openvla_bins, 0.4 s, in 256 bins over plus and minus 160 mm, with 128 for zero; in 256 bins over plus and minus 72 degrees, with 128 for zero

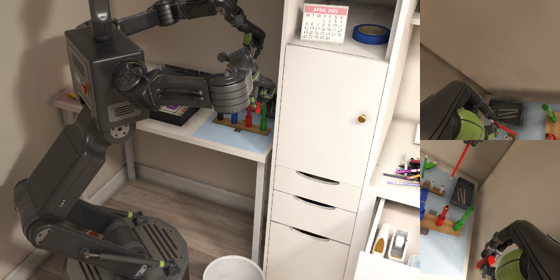R 159 -122 1658, 0 84 55, 72 -38 58, 6, tips 15 36 124, 23 57 125, 5 57 125, -10 43 56, -22 42 51. L 160 -310 1798, 0 84 54, -97 13 -20, 0, tips 15 -38 124, 16 -54 125, 6 -44 66, -10 -42 58, -22 -41 53. Base. Camera 1006, 0 -84 -55

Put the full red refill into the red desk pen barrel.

128 128 128 128 128 128 0 128 128 128 128 128 128 128 128 128 128 128 128 128 128 128 122 166 113 128 133 131 0 128 128 128 128 128 128 128 128 128 128 128 128 128 128 128 128 128 128
